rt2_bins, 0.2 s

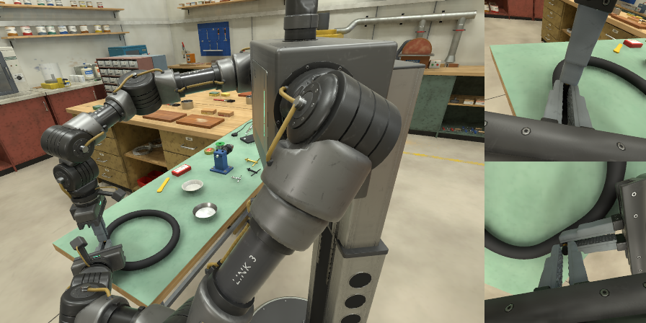R 589 -32 70, 0 -1 -100, -20 98 -1, 9. L 587 -25 37, 30 -92 -26, -95 -31 0, 9. Base. Camera 207 549 568, -4 -89 -46, -100 8 -5

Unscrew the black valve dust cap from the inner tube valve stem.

0 128 128 128 130 128 211 255 128 128 128 128 128 128 255 128 128 128
